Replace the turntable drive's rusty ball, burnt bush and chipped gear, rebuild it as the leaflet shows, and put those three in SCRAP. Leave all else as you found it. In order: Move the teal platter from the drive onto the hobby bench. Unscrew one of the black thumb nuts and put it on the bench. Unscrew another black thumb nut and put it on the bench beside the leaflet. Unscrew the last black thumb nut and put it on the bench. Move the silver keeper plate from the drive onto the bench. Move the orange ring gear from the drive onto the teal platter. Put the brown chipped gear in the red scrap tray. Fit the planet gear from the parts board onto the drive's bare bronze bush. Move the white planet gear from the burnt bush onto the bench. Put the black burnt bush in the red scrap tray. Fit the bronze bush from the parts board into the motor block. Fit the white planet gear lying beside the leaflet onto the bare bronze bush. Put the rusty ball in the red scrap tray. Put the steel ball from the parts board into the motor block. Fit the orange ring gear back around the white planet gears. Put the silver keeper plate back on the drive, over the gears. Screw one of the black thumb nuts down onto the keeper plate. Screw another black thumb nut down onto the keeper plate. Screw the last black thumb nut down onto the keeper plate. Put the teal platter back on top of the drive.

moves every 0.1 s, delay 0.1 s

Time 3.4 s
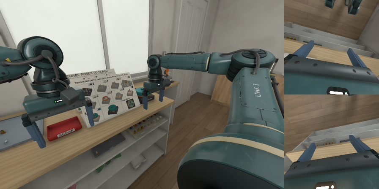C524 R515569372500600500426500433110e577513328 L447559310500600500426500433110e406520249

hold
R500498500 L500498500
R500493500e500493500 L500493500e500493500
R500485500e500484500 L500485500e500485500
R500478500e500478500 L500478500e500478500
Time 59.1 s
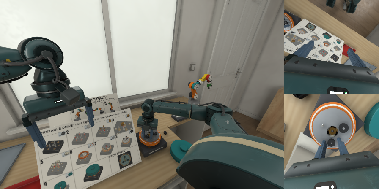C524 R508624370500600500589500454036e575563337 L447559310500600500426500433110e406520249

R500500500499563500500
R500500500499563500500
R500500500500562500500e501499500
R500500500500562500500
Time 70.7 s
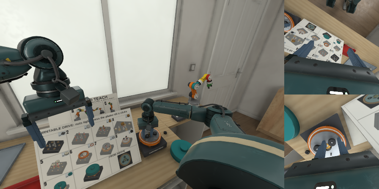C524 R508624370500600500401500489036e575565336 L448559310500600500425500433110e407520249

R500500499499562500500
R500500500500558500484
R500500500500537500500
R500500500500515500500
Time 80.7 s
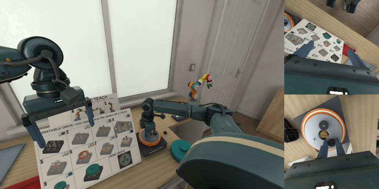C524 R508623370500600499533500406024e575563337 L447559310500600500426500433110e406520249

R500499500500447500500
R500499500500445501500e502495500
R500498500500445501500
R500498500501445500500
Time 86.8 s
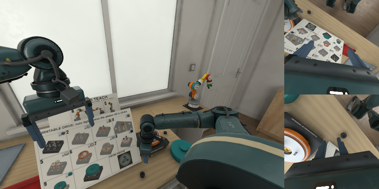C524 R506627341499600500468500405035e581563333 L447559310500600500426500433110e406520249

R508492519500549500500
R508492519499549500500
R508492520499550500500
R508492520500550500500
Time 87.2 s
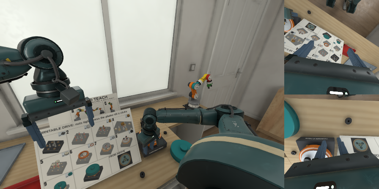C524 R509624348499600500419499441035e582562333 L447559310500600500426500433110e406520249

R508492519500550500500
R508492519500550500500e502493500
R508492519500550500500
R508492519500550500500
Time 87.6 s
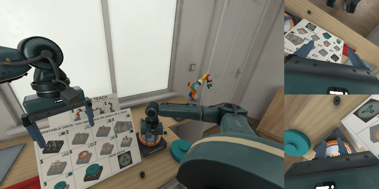C524 R513621357499600500402499518035e584559332 L447559310500600500426500433110e406520249

R508492519500550500500
R508493519500549500500
R507494519500549500500
R508495519500550500500
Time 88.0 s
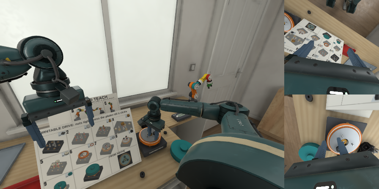C524 R516618364499600500431500573035e584558332 L447559310500600500426500433110e406520249

R508496519500550500500
R508498519500549500500
R507503517500543500500
R505508513500533500500
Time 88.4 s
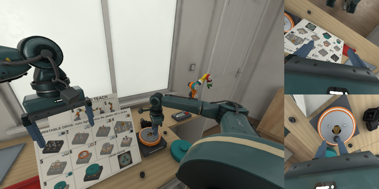C524 R519616373499600500504500600035e583559333 L447559310500600500426500433110e407520249

R503509508500521500500
R501505504
hold
hold
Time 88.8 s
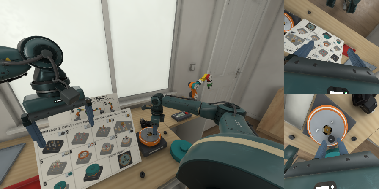C524 R520619376499600500529501596035e582560333 L447559310500600500426500433110e407520249

R500500500500500500500
R500504499
R500512499501500499500
R500516499
R499513499
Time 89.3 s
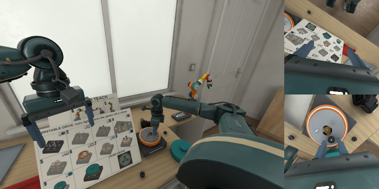C524 R520622376500600500529500596035e582561333 L447559310500600500426500433110e406520249

R500506500500500500485
R500502500
hold
hold
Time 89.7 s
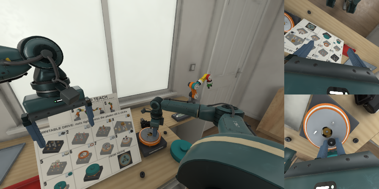C524 R520624376500600501529499596024e582562333 L447559310500600500426500433110e407520249

R500500500500489500500
R500500500500466500495
R500500500500446500500
R500500500500438500500e501496500
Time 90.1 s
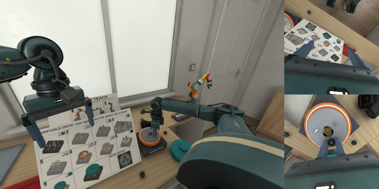C524 R520624376500600501499499600024e582562333 L447559310500600500426500433110e407520249

R500500499500437500500
R500500499500437499500
R500500499500437499500
R500500499500438499500
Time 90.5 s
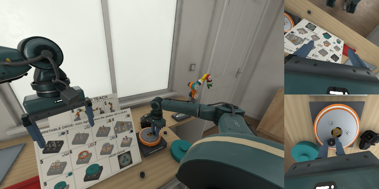C524 R520624376500600501428499570024e582561333 L447559310500600500426500433110e406520249

R500500499500438499500
R501500499500437499500
R501500499500437499500
R501500499500437499500
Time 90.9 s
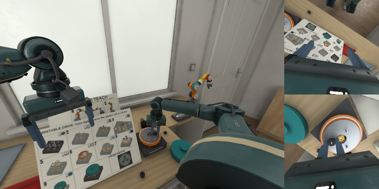C524 R520624376499600501403499477024e582561333 L447559310500600500426500433110e407520249

R501500499500438499500
R501500499500438499500e498497502
R501500499500437499500
R501500499501437499500
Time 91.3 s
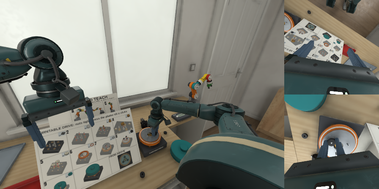C524 R520624376499600500457500410024e582560333 L447559310500600500426500433110e406520249

R501500499501438499500
R501500499501437499500
R501500500501437499500
R501500500501438499500
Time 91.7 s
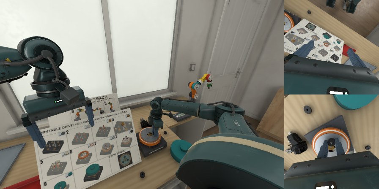C524 R520624376499600500544500410024e582560333 L447559310500600500426500433110e407520249

R501500500501438499500
R501500500501437499500
R501500500500437499500
R501500500500437499500
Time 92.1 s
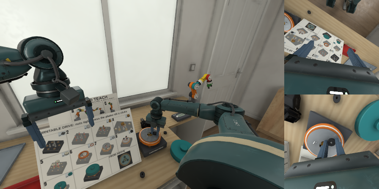C524 R520624375500600500597501478024e582560333 L447559310500600500426500433110e406520249

R501500500500438499500
R501500500500438499500e500495501
R501500500500448499500
R500500500500472500500
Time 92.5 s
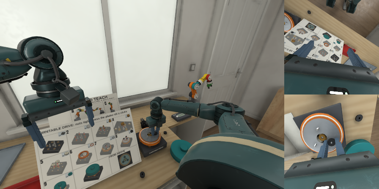C524 R520624375500600500579500561024e582559334 L447559310500600500426500433110e406520249

R500500500500491500500
hold
hold
R500500500500525500512
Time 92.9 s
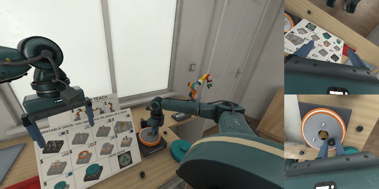C524 R520624376500600500569500572024e582559334 L447559310500600500426500433110e406520249

R500500500500550500500
R500500500500562500500
R500500500500562500500
R500500500500563500500
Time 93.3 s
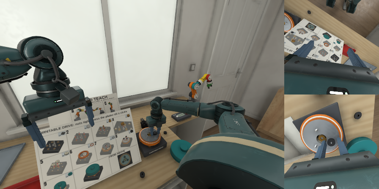C524 R520624376500600500599500514036e582559333 L447559310500600500426500433110e406520249

R500500500500563500500
R499500500500563500500
R500500500500563500500
R500500500500563500500
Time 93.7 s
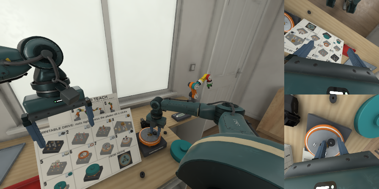C524 R520624376500600500580500439036e582560333 L447559310500600500426500433110e406520249

R500500500500562500500
R500500500500562500500
R500500500500563500500
R500500500500563500500e501496500
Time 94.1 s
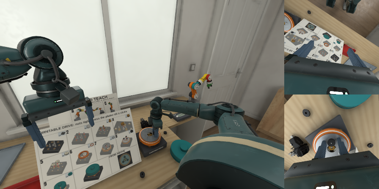C524 R520624376500600500491500400036e582561333 L447559310500600500426500433110e406520249

R500500500500563500500
R500500501500563501500
R500501500500562501500
R500500500500563500500
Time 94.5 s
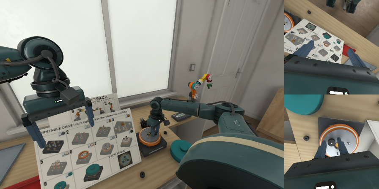C524 R520624376500600500417500445036e582560333 L447559310500600500426500433110e406520249

R500499500500563500500
R500500500500563500500
R501500500500562500500
R500500500500563501500
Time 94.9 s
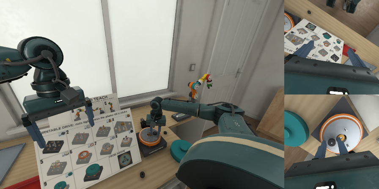C524 R520624376500600500405500531036e582561333 L447559310500600500426500433110e406520249

R500500500500563501500
R500500500500563500500
R500500499500558500484
R500500500500538500500
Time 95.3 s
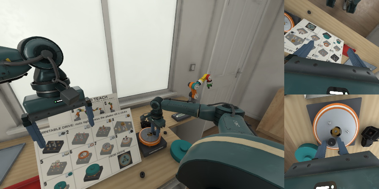C524 R520624376500600500465500593036e582562333 L447559310500600500426500433110e406520249

R500500500
hold
R500500499500496500500
R500500499500475500500
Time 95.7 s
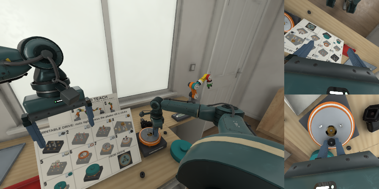C524 R520624376500600500487500599024e582562333 L447559310500600500426500433110e406520249

R500500499500452500495
R500500499500440500500
R500500499500437500500e500496501
R500500499500436499500
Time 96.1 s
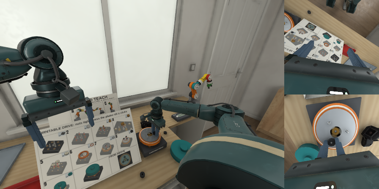C524 R520624376500600500437499577024e582561333 L447559310500600500426500433110e406520249

R500500499500436499500
R500500499500436499500
R501500499500436499500
R501500499500436499500
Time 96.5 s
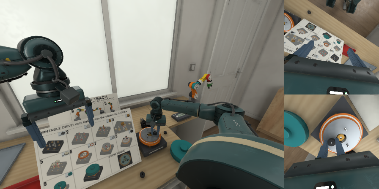C524 R520624376500600501401500487024e582560333 L447559310500600500426500433110e407520249

R501500499500437499500
R501500499500437499500
R501500499500437499500
R501500499500437499500
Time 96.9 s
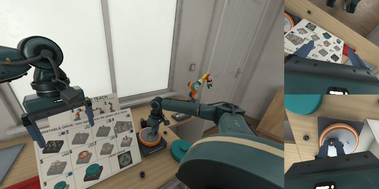C524 R520624376499600500448500415024e582560333 L447559310500600500426500433110e407520249

R501500499500436499500
R501500499501436499500e501496500
R501500500501437499500
R501500500501437499500
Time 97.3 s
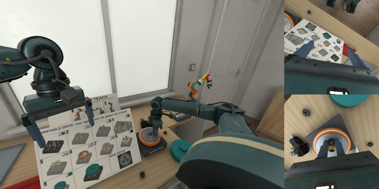C524 R520624376499600500534500406024e582560333 L448559310500600500426500433110e407520249

R501500500501437499500
R501500500501437499500
R501500500500437499500
R501500500500437499500
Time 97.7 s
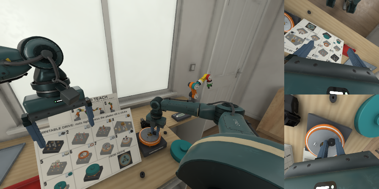C524 R520624376500600500595500469024e582560333 L447559310500600500426500433110e407520249

R501500500500442500500
R501500500500462500500
hold
R500500500500497500500
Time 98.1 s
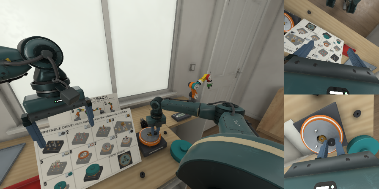C524 R520624375499600500595500533024e582560333 L447559310500600500426500433110e407520249

hold
hold
R501500500500525500512
R501500500500550500500
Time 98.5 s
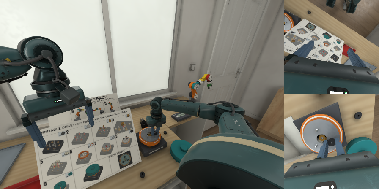C524 R520624375500600500594500533025e582560333 L447559310500600500426500433110e407520249

R500500500500562500500
R499500500500563500500e499498501
R499500500500563500500
R500500501500563500500
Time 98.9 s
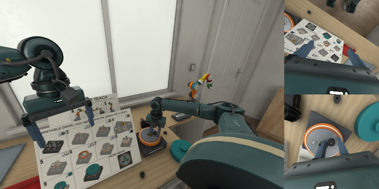C524 R520624376500600500580500439036e582560333 L448559310500600500426500433110e406520249

R500500500500563500500
R500500500500562500500
R500500500500562501500
R500500500500563501500
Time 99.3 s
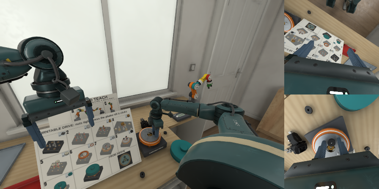C524 R520624376500600500514500401036e582560333 L447559310500600500426500433110e406520249

R500500500500563500500
R500500500500562500500
R500500500500563500500
R500500500500563500500e501497500
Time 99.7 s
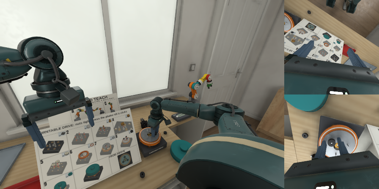C524 R520624376500600501431500428036e582561333 L447559310500600500426500433110e406520249

R500500500500563500500
R500499500500562501500
R500500500500562501500
R500500500500563500500
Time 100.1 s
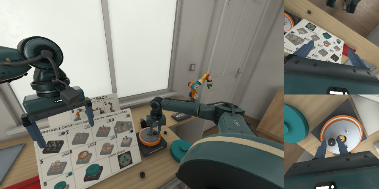C524 R520624376500600501402500520036e582560333 L447559310500600500426500433110e406520249

R500500500500563500500
R500501500500562501500
R500500500500562501500
R500500500500559500484
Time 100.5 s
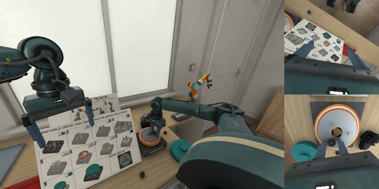C524 R520624376500600500454499589036e582561333 L447559310500600500426500433110e406520249

R500500500500538500500
R500500500500515500500
hold
R500500499500496500500
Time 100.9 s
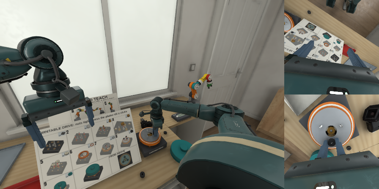C524 R520624376500600500487500599024e582561333 L447559310500600500426500433110e407520249

R500499499500475500500
R500499499500452500494
R500499499500439500500
R500499499500436500500
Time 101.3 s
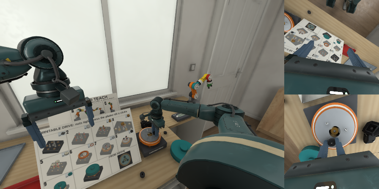C524 R520624376500600501437499577024e582561333 L447559310500600500426500433110e406520249

R500499499500436499500e500495501
R501499499500437499500
R501499499500437499500
R501499499500436499500
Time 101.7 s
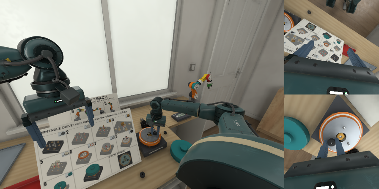C524 R520624376499600501400499499024e582560333 L447559310500600500426500433110e407520249

R501499499500436499500
R501499499500436499500
R501499499500437499500
R501499499500437499500
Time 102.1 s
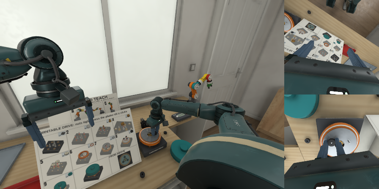C524 R520624376499600500439500421024e582560333 L447559310500600500426500433110e407520249

R501499499500436499500
R501499499501436499500
R501499499501436499500
R501499500501436499500
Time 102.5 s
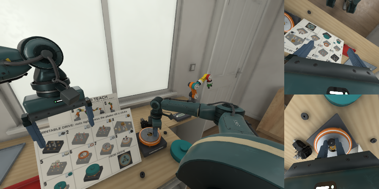C524 R520624375499600500512500401024e582560333 L447559310500600500426500433110e407520249

R501499500500437499500
R501500500500437499500
R501500500501437499500
R501499500501437499500e500495501
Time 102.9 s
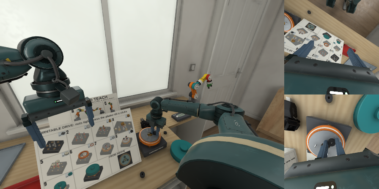C524 R520624376500600500586500448024e582560333 L447559310500600500426500433110e406520249

R501499500500437500500
R501499500500437500500
R501499500500438499500
R501499500500441499500
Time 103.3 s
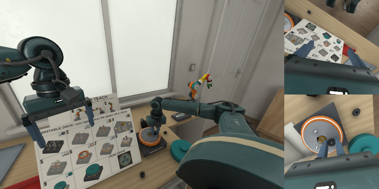C524 R520624376500600500589500545024e582559333 L447559310500600500426500433110e407520249

R501499500500462500500
R500500500500485500500
hold
hold
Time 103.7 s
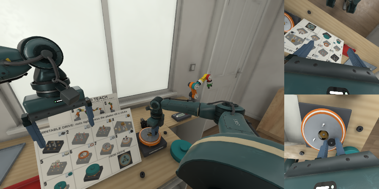C524 R520624376500600500569500572024e582559333 L447559310500600500426500433110e407520249

R501500500500525500512
R501500500500550500500
R500500500500562500500
R499500500500562500500
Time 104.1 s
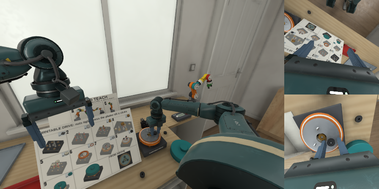C524 R520624376500600500597500524036e582560333 L447559310500600500426500433110e406520249

R499500500500562500500
R500500499500563500500
R500500499500563500500
R500500500500563500500e501496500
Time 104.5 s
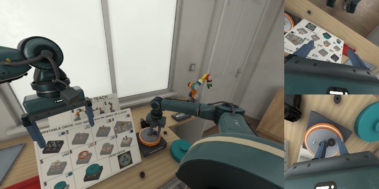C524 R520624375500600500586500449036e582560333 L447559310500600500426500433110e406520249

R500500501500563500500
R500499501500563500500
R500500499500563501500
R500500500500562501500
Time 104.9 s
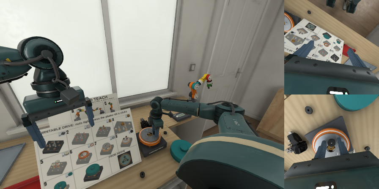C524 R520624376500600500513500401036e582559334 L447559310500600500426500433110e406520249

R500500500500563500500
R500500500500563500500
R500500500500563500500
R500500500500562501500
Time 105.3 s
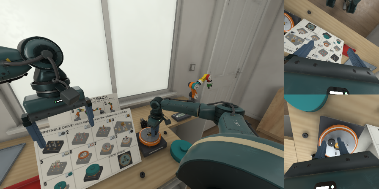C524 R520624375500600501431501428036e582560333 L447559310500600500426500433110e406520249

R500500500500562501500
R500500500500563500500
R500500500500563500500
R500500500500563501500
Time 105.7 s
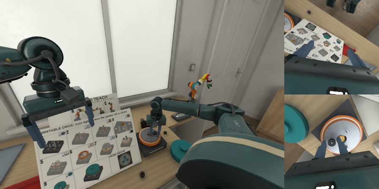C524 R520624376500600501402500520036e582561333 L447559310500600500426500433110e406520249

R501500500500562501500
R500500500500563501500e501497500
R500500500500563500500
R500500500500558500483
